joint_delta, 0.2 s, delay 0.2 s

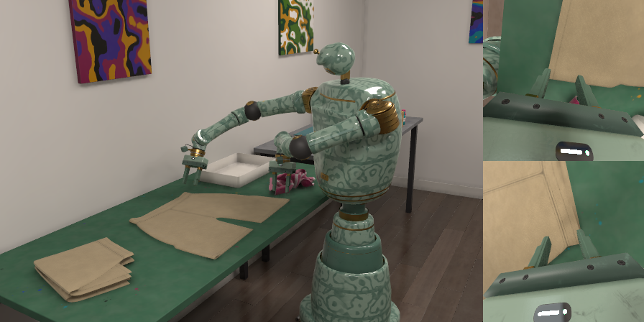R joints 80 52 -97 59 127 -50 -30, 619 -400 68, 40 31 -86, 61 -79 0, 51. L joints 73 -23 -104 82 -155 116 -68, 277 -155 58, 16 14 -98, 66 -75 0, 49. Torso joints 341. Base. Camera 1189 1675 764, -36 -89 -27, -93 38 -3

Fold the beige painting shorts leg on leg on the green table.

R490495505491502505490500 L492501493493498490502500 B500500500
